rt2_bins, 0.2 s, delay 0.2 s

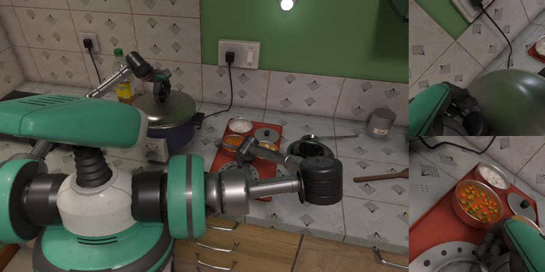R 432 -380 9, 1 10 -100, 96 -27 -2, 3, tips 18 34 106, 18 60 107, 6 43 74, -10 40 66, -21 39 60. L 604 -83 229, 2 2 -100, -91 42 -1, 47, tips 15 -15 124, 21 -78 126, 4 -77 125, -12 -78 122, -28 -82 110. Base. Camera -441 -244 879, 78 0 -63, -2 -100 -2

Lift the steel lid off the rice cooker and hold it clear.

0 128 128 128 128 128 128 254 128 127 128 129 125 128 128 128 128 128 128 128 128 128 128 128 128 128 128 128 128 168 128 126 128 128 132 128 128 131 128 128 131 128 128 131 128 128 128 128
